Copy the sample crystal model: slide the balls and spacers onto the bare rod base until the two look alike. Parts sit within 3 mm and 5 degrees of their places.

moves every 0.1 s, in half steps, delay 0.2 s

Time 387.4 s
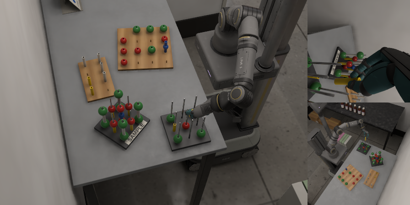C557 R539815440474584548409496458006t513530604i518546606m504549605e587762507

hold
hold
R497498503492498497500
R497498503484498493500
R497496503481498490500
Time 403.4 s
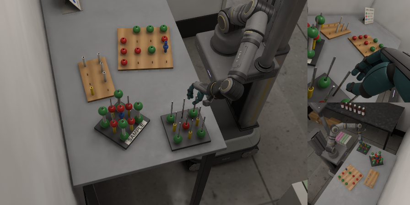C557 R534820461473596489448495585015t513525605i518553605m503553605e593756516

R368488552506452493500
R371492550506452493500
R375494549506452493500
R375496549506452493500
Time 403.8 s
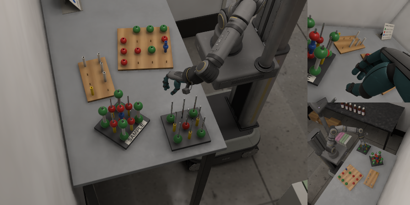C557 R512817470481597486427495568020t512523605i518556605m503556605e585751522

R376500546506452493500
R376502546507452495500
R378506545507452495500
R378508545507452497500
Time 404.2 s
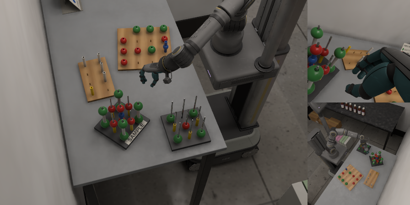C557 R491817478490598485411497545022t512522605i518557605m503557605e577751524

R378514545507452497500
R378518545507452497500
R376526546507452497500
R376532546508452499500
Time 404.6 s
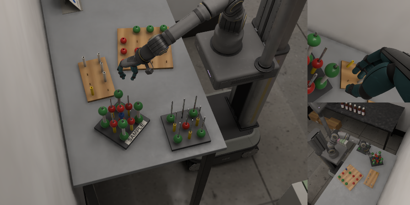C557 R471819485496599489402498518022t512522605i518557605m503557605e564754525

R376542546508452499500
R380556545506452500500
R386572542506452500500
R401584538505456502500
